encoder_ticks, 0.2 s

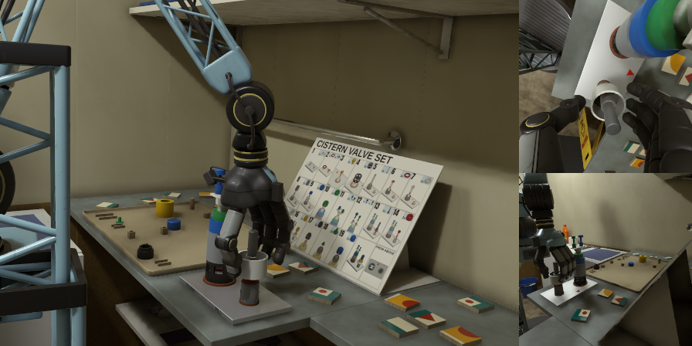R joints 57 17 -39 132 25 33 -55, 55 -479 102, 5 -8 -100, 49 -86 10, 69, tips 0 -47 176, 30 44 178, 0 46 178, -30 44 178. Torso joints 500. Base. Camera -818 -86 447, 89 -41 -19, -40 -91 6
2695,2237,1600,3547,2335,2424,1418,69,0,-47,176,30,44,178,0,46,178,-30,44,178,500,0,0,2048

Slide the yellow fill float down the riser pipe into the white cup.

2682,2224,1588,3543,2315,2438,1436,67,0,-45,176,30,42,178,0,44,178,-30,42,178,500,0,0,2048
